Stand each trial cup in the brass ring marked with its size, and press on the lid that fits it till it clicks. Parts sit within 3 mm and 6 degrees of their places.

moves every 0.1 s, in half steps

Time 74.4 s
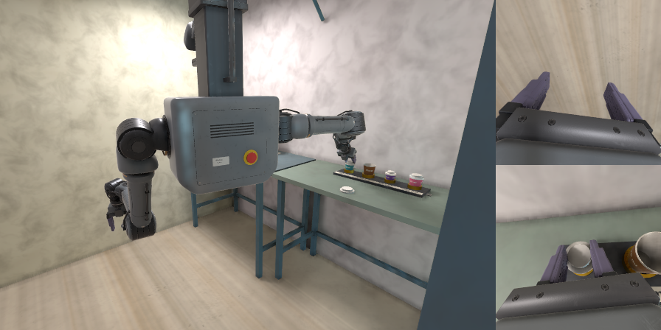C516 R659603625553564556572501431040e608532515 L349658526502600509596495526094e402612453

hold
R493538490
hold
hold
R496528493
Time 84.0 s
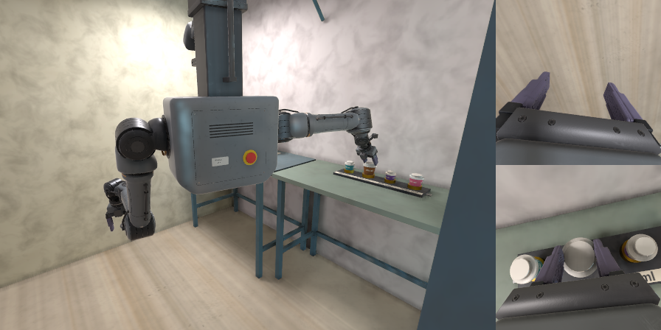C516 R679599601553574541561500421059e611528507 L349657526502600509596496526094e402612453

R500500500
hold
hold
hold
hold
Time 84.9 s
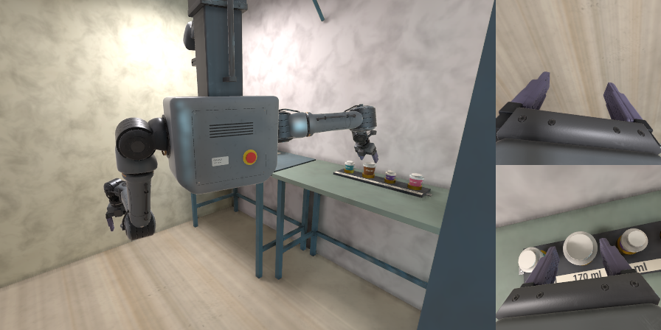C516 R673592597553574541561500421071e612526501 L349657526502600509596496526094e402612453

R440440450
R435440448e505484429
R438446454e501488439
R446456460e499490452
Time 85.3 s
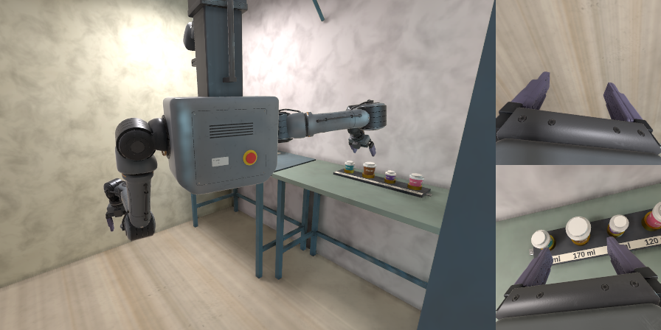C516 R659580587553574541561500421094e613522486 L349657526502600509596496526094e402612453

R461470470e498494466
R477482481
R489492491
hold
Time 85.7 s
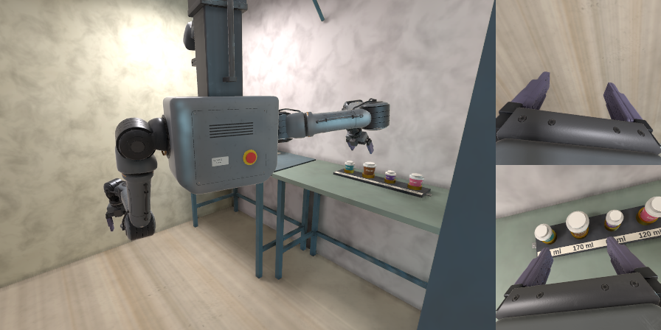C516 R655576583553574541561500421094e613520481 L349657526502600509596496526094e402612453

hold
hold
hold
hold
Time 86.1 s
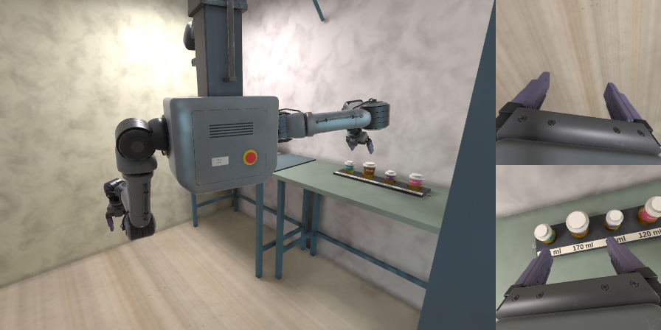C516 R655576583553574541561500421094e613520481 L349657526502600509596496526094e402612453

hold
hold
hold
hold
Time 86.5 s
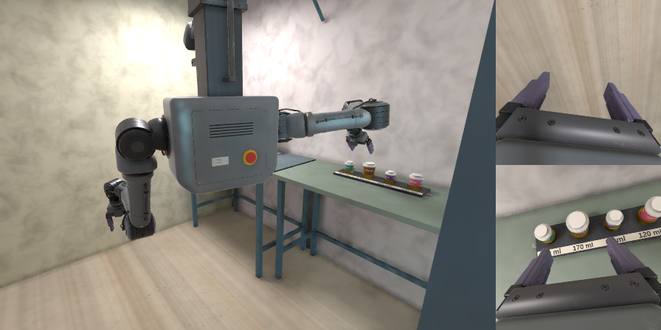C516 R655576583553574541561500421094e613520481 L349657526502600509596496526094e402612453

done
